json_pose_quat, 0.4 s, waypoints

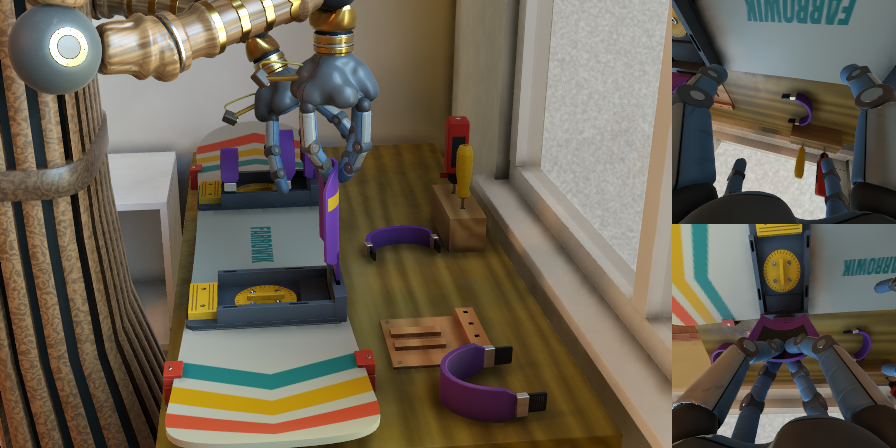R 366 -186 268, 0 -1 -100, 75 66 -1, 8, tips 0 -13 179, 16 0 178, -1 14 180, -15 1 179. L 362 81 189, 41 -23 -88, -63 63 -46, 195, tips 0 109 179, 109 0 179, 0 -110 179, -109 0 179. Base. Camera 233 -1559 743, 9 92 -38, 99 -10 -1
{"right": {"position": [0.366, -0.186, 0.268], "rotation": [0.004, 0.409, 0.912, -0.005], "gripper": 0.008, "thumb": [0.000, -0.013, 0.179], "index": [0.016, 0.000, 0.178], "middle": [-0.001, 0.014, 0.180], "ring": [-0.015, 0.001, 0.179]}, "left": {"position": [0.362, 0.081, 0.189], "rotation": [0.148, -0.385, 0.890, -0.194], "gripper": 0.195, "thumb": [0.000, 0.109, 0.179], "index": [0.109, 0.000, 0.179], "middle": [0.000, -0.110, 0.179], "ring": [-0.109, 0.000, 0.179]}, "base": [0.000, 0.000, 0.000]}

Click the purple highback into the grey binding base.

{"right": {"position": [0.366, -0.187, 0.262], "rotation": [0.003, 0.404, 0.915, -0.003], "gripper": 0.000, "thumb": [-0.002, -0.004, 0.174], "index": [0.011, 0.005, 0.175], "middle": [-0.001, -0.002, 0.170], "ring": [0.000, -0.003, 0.171]}, "left": {"gripper": 0.181, "thumb": [0.000, 0.101, 0.180], "index": [0.099, 0.000, 0.181], "middle": [0.000, -0.100, 0.181], "ring": [-0.100, 0.000, 0.181]}}
